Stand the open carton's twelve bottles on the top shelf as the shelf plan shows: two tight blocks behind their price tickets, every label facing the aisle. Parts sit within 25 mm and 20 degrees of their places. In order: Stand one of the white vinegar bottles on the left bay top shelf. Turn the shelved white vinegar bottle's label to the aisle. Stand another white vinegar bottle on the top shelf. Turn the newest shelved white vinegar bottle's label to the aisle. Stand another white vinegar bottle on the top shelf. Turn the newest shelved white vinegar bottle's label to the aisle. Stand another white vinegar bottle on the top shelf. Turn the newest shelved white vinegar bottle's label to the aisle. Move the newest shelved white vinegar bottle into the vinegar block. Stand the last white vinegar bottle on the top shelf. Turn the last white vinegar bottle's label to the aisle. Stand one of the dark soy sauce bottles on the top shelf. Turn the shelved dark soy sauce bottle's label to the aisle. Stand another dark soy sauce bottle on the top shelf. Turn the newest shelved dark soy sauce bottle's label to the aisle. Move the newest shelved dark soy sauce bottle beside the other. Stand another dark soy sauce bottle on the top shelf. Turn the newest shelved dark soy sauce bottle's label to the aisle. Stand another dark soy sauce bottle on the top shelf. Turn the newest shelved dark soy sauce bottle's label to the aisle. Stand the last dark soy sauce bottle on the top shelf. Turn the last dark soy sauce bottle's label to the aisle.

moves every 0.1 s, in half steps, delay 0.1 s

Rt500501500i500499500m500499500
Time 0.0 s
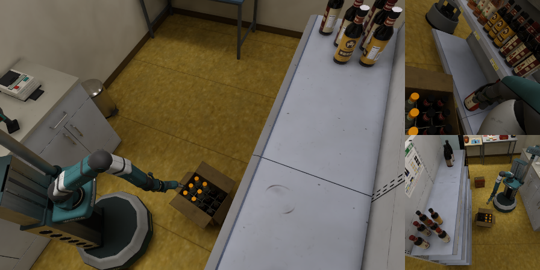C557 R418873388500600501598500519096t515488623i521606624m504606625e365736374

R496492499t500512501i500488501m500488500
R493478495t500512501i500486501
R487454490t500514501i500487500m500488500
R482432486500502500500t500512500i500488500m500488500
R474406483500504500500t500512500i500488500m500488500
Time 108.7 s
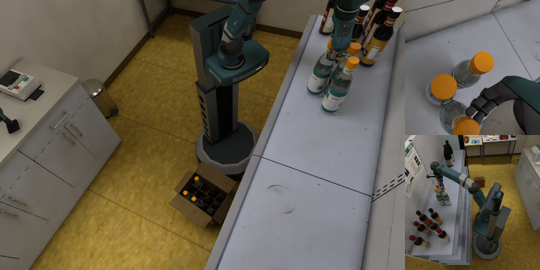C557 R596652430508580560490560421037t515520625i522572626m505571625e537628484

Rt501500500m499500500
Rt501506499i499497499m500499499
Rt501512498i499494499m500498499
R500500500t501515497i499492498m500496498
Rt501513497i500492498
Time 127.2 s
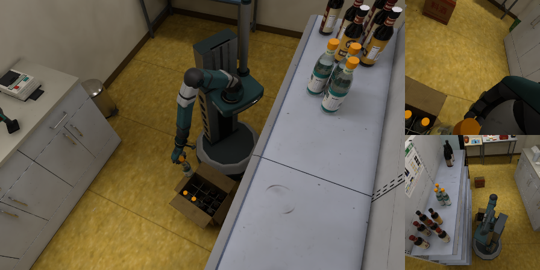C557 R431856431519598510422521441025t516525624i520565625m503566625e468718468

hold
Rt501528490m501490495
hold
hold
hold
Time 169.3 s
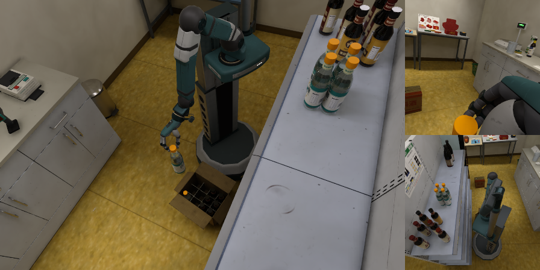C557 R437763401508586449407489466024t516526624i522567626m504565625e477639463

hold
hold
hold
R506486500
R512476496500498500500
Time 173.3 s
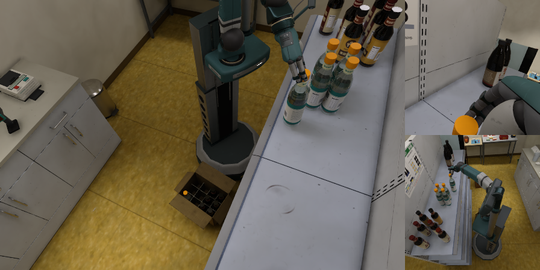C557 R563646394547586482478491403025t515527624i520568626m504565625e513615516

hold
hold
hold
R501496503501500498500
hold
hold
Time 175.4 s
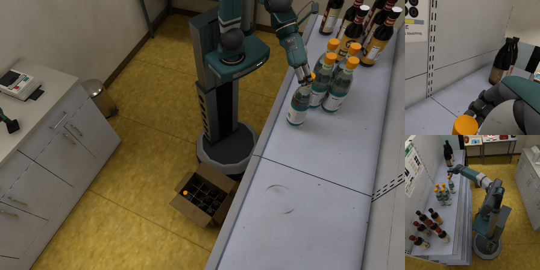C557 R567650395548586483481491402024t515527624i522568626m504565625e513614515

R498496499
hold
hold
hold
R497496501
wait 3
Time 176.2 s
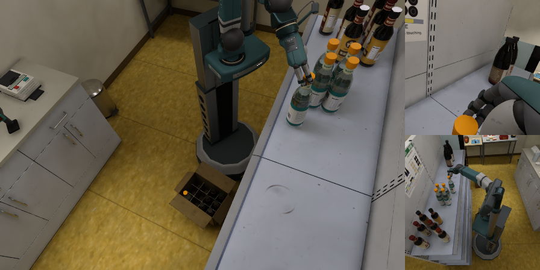C557 R567650394548586484481492402024t514527624i523567626m504565625e513615515

Rt505531488
R502502501t503518495i498487497m500496499
R502504501t500502500i500499500m500499500
Rt500498500i500502500m500502500
R500504500t499496500i501504500m500504500
R500502500t500492499i500508499m500509499
R500494500t500486500i499515499m500515500
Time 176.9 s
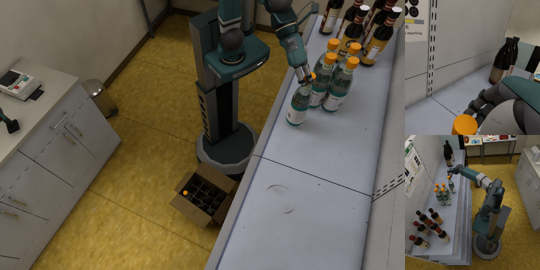C557 R567651395548586483481492402032t515523624i523571626m504568625e513614515

R500480500501498503500t500490500i499509499m500512500
R501464498503494508500i499504500
R503460497507486520500t500499500
R507468494513472533500
R507480492515466538500
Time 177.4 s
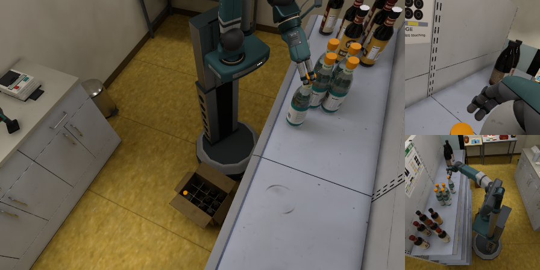C557 R567644395540591490489494401055t515512624i522582625m504582625e516614509

R507488492515468534500
R506494496510478523500
R503496499504488510500
R501498503
hold
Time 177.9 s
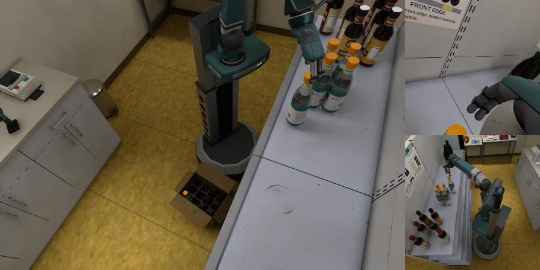C557 R567642394520598505510503401055t515512624i522582625m504582625e519615499

hold
R501498498510510496500
R500494496523522492500
R499492493536538491500
R500490494545548490500
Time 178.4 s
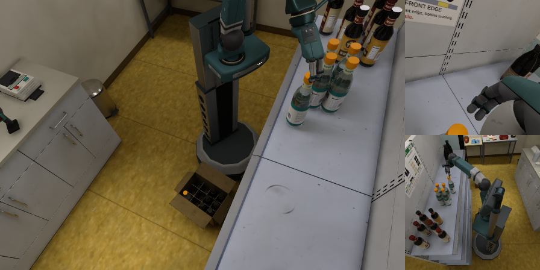C557 R567641394524596513500513401055t515512624i522582625m504582625e522616493

R500488496549556491500
R499488497547558495500
R498492499540562497500
R497496501534566496500
R497498503527570496500
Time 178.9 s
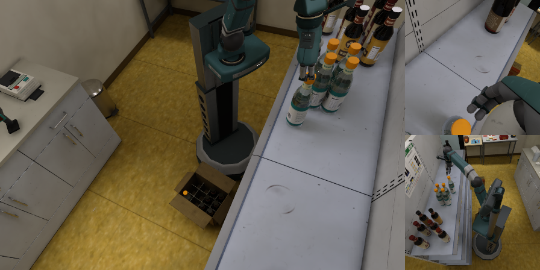C557 R568638394544585531454550426055t515512624i522582625m504582625e528623474

R496500505520568497500
R497502503515556500500
R499500502511540500500
R500500500506522500500
hold
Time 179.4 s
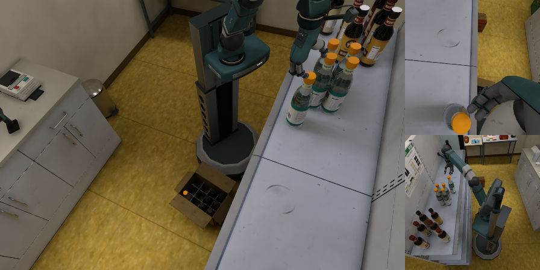C557 R568638394558580517428560465055t515512624i522582625m504582625e530625470

hold
R500518500504500501500
R498536499507500503500
R499550497509500504500
R499556497507500503500
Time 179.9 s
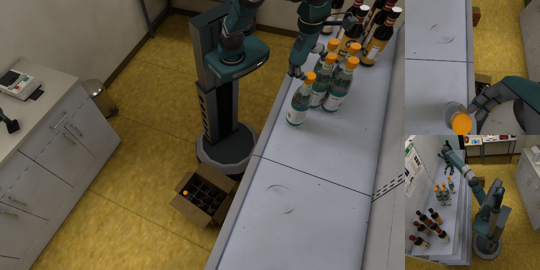C557 R568643394557580520427560468055t515512624i522582625m504582625e530625471

R499550497506500502500
R500534500
R500518500
hold
hold
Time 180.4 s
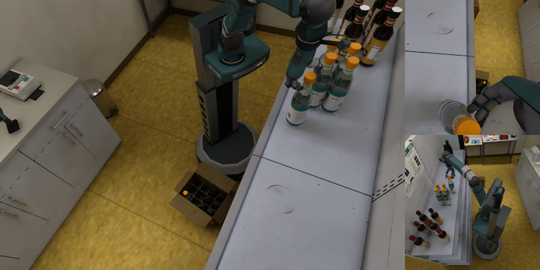C557 R568652394556580523426560471055t515512624i522582625m504582625e529624473

hold
Rt500512500i499488500m500488500
R500498500
Rt500512500i500488500m500488500
Rt501500500i500500499m500501500
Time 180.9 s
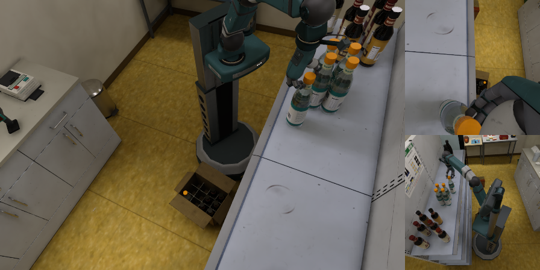C557 R568652394556580522426560470037t515520625i521572626m504572625e529624473

Rt501504499i500499499m501501499
Rt501509498i500496499m501500499
Rt501512498i500493499m500498499
Rt501510498
R499500497500498500500t501512497i499491498m500494499
R501500498500492500500
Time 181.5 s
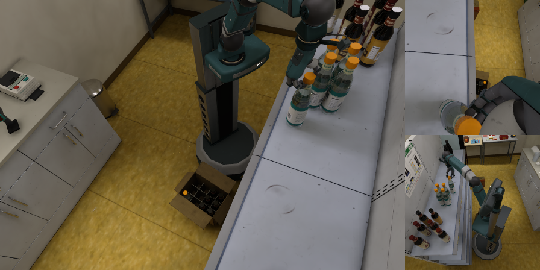C557 R568652394556580522426560470035t515522624i521571625m504572625e529624473

R501500498500478500500t500512498
R501500496500462500500
R502500494500444500500m500496499
R505500493500432500500
R507500494500426500500
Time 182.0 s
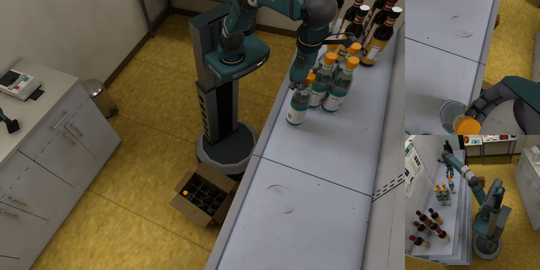C557 R568652394543580543443560444034t516521624i521570625m503571625e531627468

R506502496500426500500t499513497m501496499
R508502497500424500500t498513497
R507500499500424500500
R509500499500426500500
R508500501500426500500
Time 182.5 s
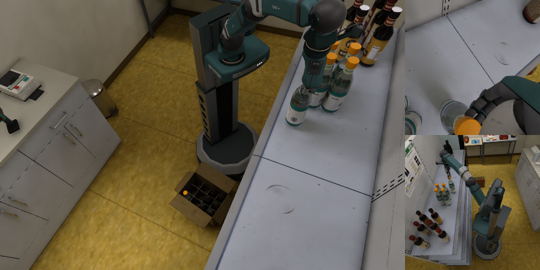C557 R568652393507580559492560420034t515521624i521570625m504571625e534633460

R507502503502428501500
R506502502502434501500
R504502501502448501500
R504502501502466501500
R501500503502484501500
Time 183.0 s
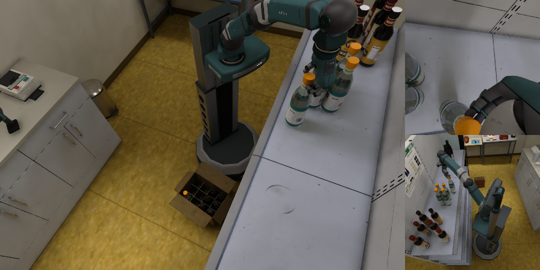C557 R568652393476580555532560426034t515521624i521570625m504571625e538637456

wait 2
R499502502502500501500
hold
Rt499506499i500496500m500498500
Rt500501500i500501500m500500501
Rt500498500i500502500m500502500
Rt500496500i500504500m500505500
Rt500494500i500507500m500507500
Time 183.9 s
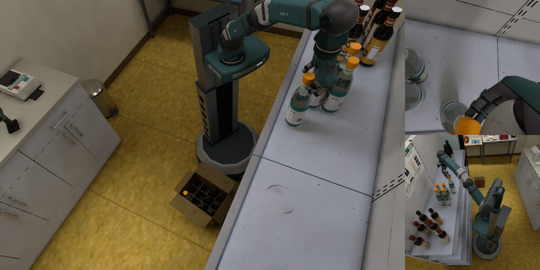C557 R568652393475580554534560427037t515520625i521571625m504572625e538637456

R500498500i500507500m500505500
R499484502494500498500t500498500i500504500
R499464502487500495500
R498446506480500492500
R498438506476500490500
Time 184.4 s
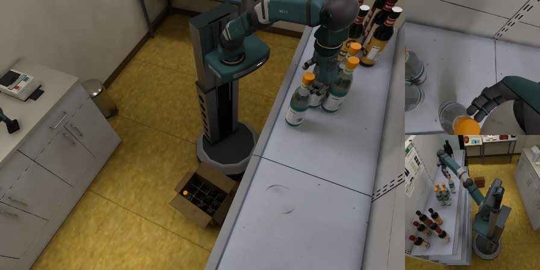C557 R568647393477584550535555424048t515515625i521578625m504578625e537635458

R499446504474500490500
R499466502475500488500
R499486504475502488500
R496498505473502487500
R496504505469502486500
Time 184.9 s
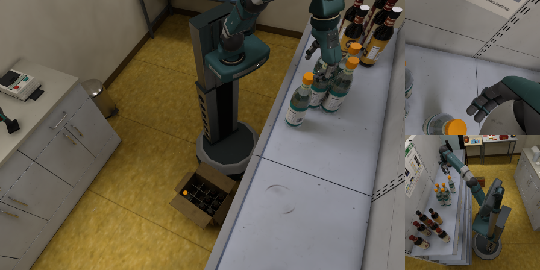C557 R568638393485594532539535415048t515515625i521578625m504578625e532626470

R496508505464504483500
R497508507465504484500
R497506507471502486500
R499506504480502490500
hold
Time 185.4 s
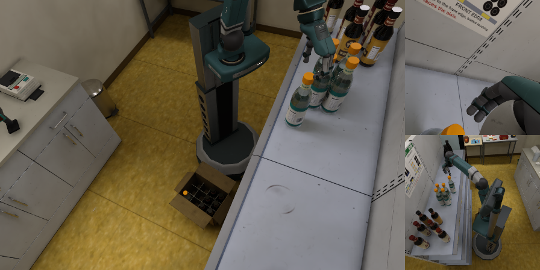C557 R568640394499600503539503408048t515515625i521578625m504578625e521616496

hold
hold
hold
R498512499
R496526499498500499500
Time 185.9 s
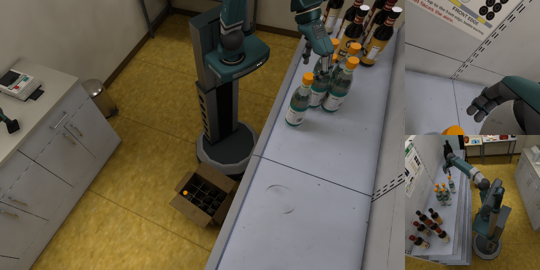C557 R568641394500600500539500408048t515515625i521578625m504578625e520615497

R494536498
R496538499
R498532499500500500500
R498524499
R500514500
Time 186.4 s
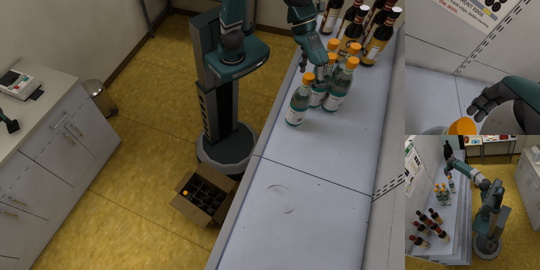C557 R567650393500600500538500408048t515515625i521578625m504578625e519615499

R500504500
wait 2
Rt500507500i500494500m500494500
Rt500513500i500488500m500488500
Rt500513500i500489500m500488500
Rt500512500i500489500m500488500
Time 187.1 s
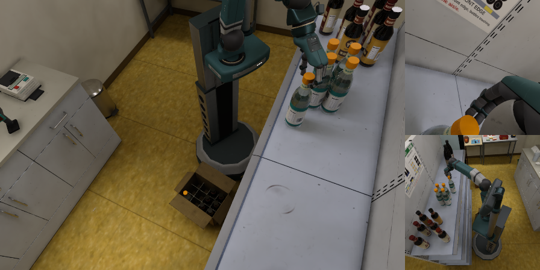C557 R567650394500600500538500408029t515524625i521569625m504568625e519615499

Rt500505498i500498499m501501499
Rt502517495i500491497m501499498
Rt503528489i499484494m501495496
Rt503529489i499481494m500493497
R500500500t503530489i499478493m500490497
Rt503529489i499477492
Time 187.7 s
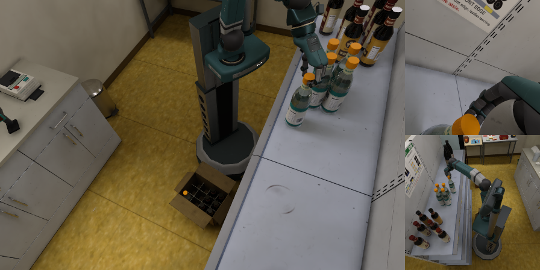C557 R567650394500600500538500408024t515527624i521568625m504566624e519615499

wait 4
R498496499
R498484499
R500470500
R500464500
R499468502
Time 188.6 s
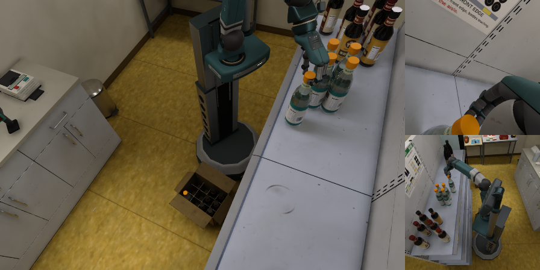C557 R567647393500600500538500408024t515527624i520568625m504565625e520615499

R499474502
hold
hold
hold
hold
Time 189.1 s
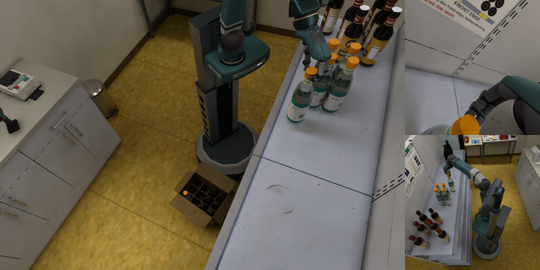C557 R567644393500600500538500408024t515527624i520568625m504565625e520615498

hold
hold
R497492501e502514494
Re504526491
Re504532489
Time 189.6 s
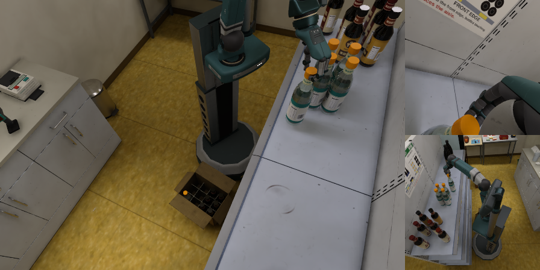C557 R567644393500600500538500408024t515527624i520568625m504565625e520618497

Re505536487
Re508540486
Re507544481
Re509544482
Re508544480
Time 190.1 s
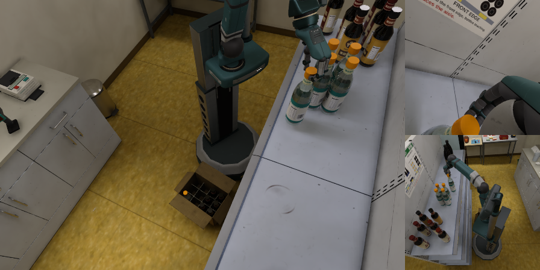C557 R567644393500600500538500408024t515527624i520568625m504565625e521626495

Re508540480
R499496502e508536480
Re507528483
hold
R499496502e503510493
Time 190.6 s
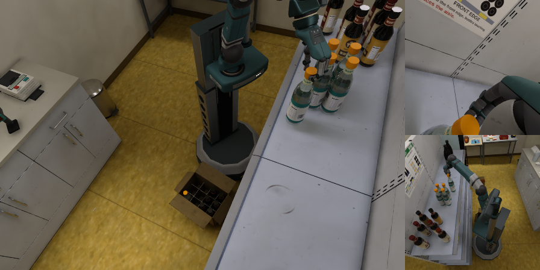C557 R567644393500600500538500408024t515527624i520568625m504565625e523636490

hold
hold
hold
hold
hold
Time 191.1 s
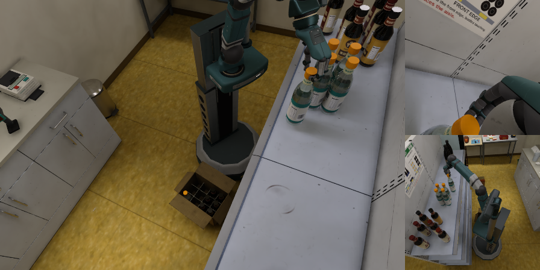C557 R567644393500600500538500408024t515527624i520568625m504565625e523637490

R500496506
R500494511
R500494517
R499494523500498500500
R498494532
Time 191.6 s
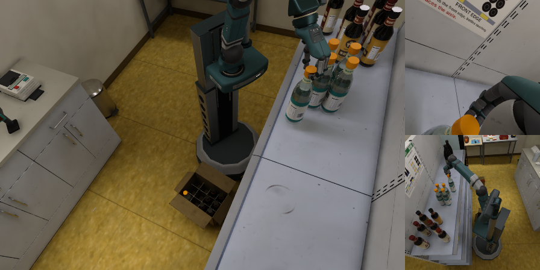C557 R567644396500600500539500408024t515527624i520568625m504565625e523637492

R500492539500498500500
R499492545500496500500
R499494551500496500500
R501494556501496498500
R503494562501494498500
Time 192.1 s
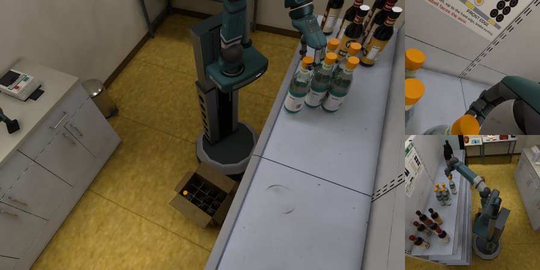C557 R567644406501600500542500409024t515527624i520568625m504565625e519635501

R506494561500492500500
R509496559500492500500
R514496557501490498500
R519496555501490498500
R522496552500488500500
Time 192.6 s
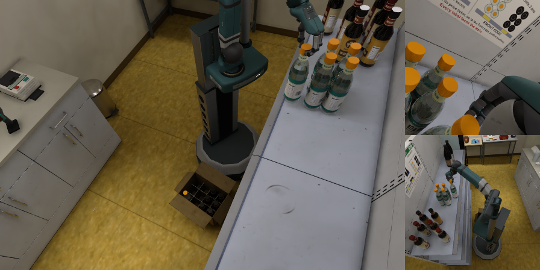C557 R570644423502600499549499413024t515527624i520568625m504565625e512635514

R523498546500488500500
R523498539500490500500
R523500535501490498500
R520498530500492500500
R516498524502494501500
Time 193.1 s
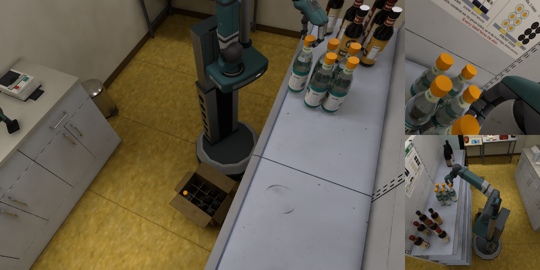C557 R576645432502600499557499418024t515527624i520568625m504565625e509635518

R513496516502494501500
R509496510
R504496506
hold
Rt502530488m501492497
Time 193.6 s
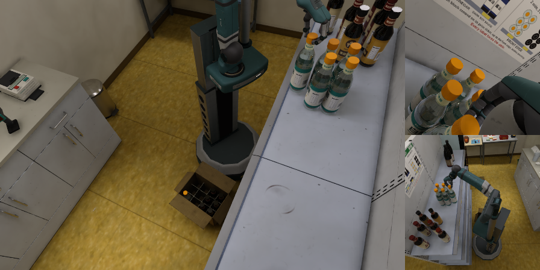C557 R578646435501600500560499420024t515527624i520568625m504565625e509635518

hold
hold
R501496503
R502498505
R503500508500498500500
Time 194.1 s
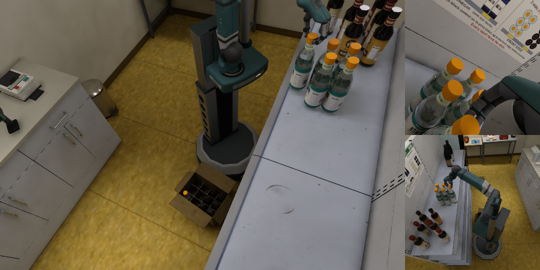C557 R578646435502600500560499420024t514527624i520568625m504566625e509635518

R504502510
R506504511500498500500
R506504513500498500500
R506504511500498500500
R505506509500498500500
